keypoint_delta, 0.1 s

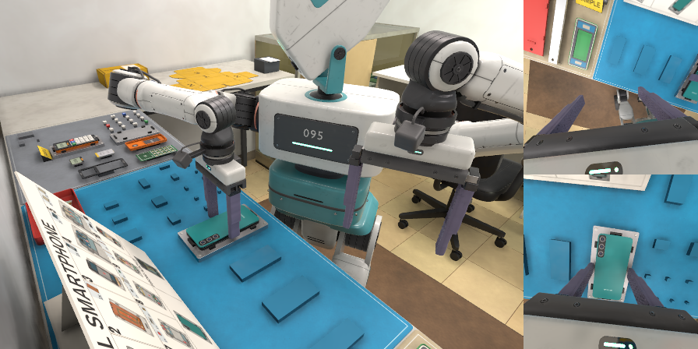R -86 481 587, 0 100 0, -61 0 80, 80. L 208 343 395, 0 100 0, -90 0 43, 128. Base. Camera 514, 0 52 86, 100 0 0

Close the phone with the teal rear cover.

R500493500500501500500501500 B500500500
